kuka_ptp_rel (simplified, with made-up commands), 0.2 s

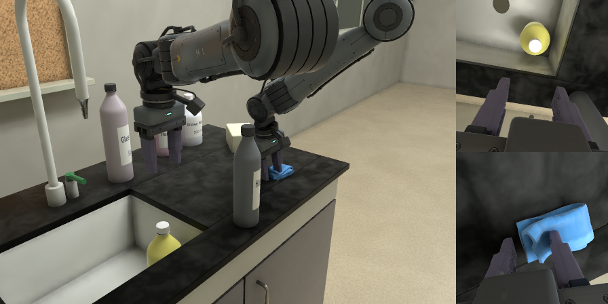R joints -10 0 -18 65 25 -59 9, 273 -215 24, -4 -19 -98, -20 -96 19, 44. L joints -19 5 -19 102 14 -82 6, 296 162 179, 0 0 -100, 0 -100 0, 55. Torso joints 786. Base. Camera -273 632 503, 59 -71 -39, -77 -64 0

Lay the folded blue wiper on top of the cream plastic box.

R: PTP_REL {A1 0.63, A2 -0.20, A3 0.24, A4 -1.63, A5 -0.43, A6 0.85, A7 0.31}
R: GRIP(26.7)
